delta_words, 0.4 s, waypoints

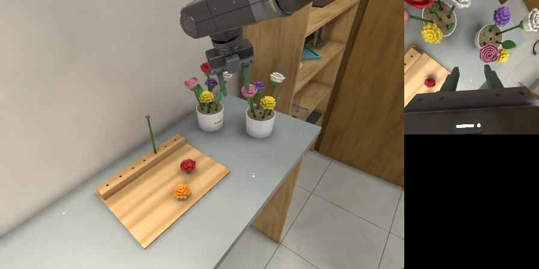R 71 328 600, 18 97 13, 97 -20 12, 52. Camera 541, -4 63 77, 100 6 0

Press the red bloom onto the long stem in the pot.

R left 67 down 57 near 52 tipnear 4 tipleft 5 open 7
